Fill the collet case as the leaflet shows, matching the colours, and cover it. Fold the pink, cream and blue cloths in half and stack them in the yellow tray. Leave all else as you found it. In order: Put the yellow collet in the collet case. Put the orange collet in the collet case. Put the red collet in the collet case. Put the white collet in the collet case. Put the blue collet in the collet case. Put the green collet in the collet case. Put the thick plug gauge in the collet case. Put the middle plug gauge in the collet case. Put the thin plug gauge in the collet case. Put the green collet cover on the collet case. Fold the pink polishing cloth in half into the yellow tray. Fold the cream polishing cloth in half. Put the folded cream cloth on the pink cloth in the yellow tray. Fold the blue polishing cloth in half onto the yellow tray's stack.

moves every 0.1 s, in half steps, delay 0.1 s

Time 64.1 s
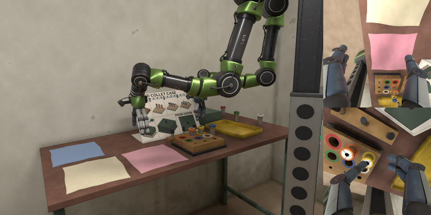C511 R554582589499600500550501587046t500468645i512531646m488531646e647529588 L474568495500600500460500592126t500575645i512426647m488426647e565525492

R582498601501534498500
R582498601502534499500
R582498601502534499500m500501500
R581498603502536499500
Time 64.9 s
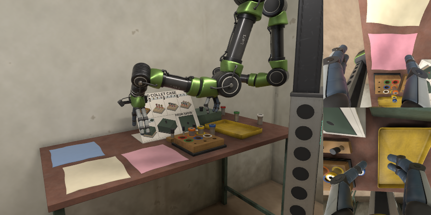C511 R579582622499600500580501560047t500468645i512531646m488531646e662529581 L474568495500600500460500592126t500575645i512426647m488426647e565525492

R577496607502540499500
R577498607501542498500
R577498607501542498500
R577498607501542498500
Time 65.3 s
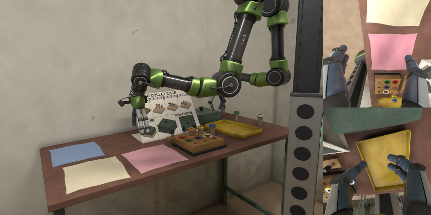C511 R591581639499600500591501540047t500468645i512531646m488532646e662528579 L474568495500600500460500592126t500575645i512426647m488426647e565525492

R577498607502542499500
R576498609502544499500
R576498609502544499500
R574498610501542498500
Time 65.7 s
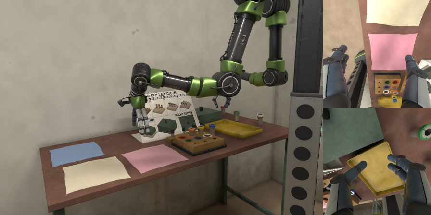C511 R603581656499600500598501518047t500468645i512531646m488532646e658529580 L474568495500600500460500592126t500575645i512426647m488426647e565525492

R571498613501542498500
R565498614501540498500
R558500618502540499500
R550500619502536499500
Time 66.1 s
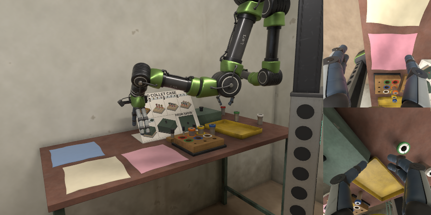C511 R614581674500600500600500494047t500468645i512531646m488532646e654529589 L474568495500600500460500592126t500575645i512426647m488426647e565525492

R542500621502534499500
R534502623502532499500
R527502626502530499500
R516504627500526500500
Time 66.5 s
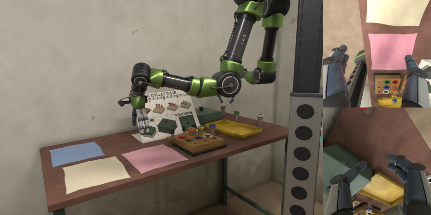C511 R620581694500600500597500475047t500468645i512531646m488532646e652528602 L474568495500600500460500592126t500575645i512426647m488426647e565525492

R511504628500524500500
R506508627502522499500
R506514621502522499500
R505536594502516499500
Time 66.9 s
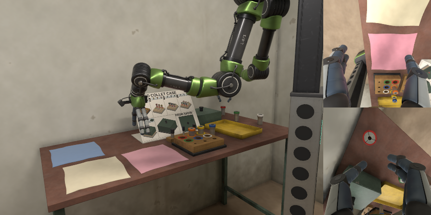C511 R622583715500600499593500462047t500468645i512531646m488532646e650523621 L474568496500600500460500592126t500575645i512426647m488426647e565525492

R504556563502512499500
R503566530
R501560512
R502550501
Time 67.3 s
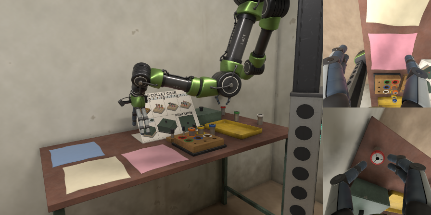C511 R622591726500600499590499456047t500468645i512531646m488532646e649516634 L474567496500600500460500592126t500575645i512426647m488426647e565525492

R501540498
R501532498
R499524498
R499518498
